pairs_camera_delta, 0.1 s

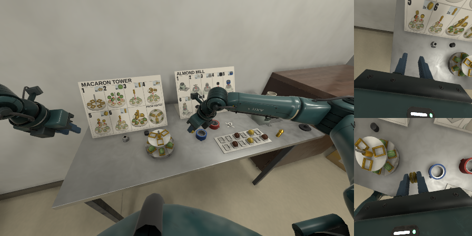R 70 48 549, -28 52 80, 71 -45 54, 20. L -387 46 431, -7 39 92, 99 -11 12, 30. Base. Camera 504, 0 -77 -63

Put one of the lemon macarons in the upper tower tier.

R: position x=-52 y=-16 z=-5 rotation rx=+0.5 ry=-7.2 rz=-5.3 grip=-1 | L: position x=+0 y=+0 z=+0
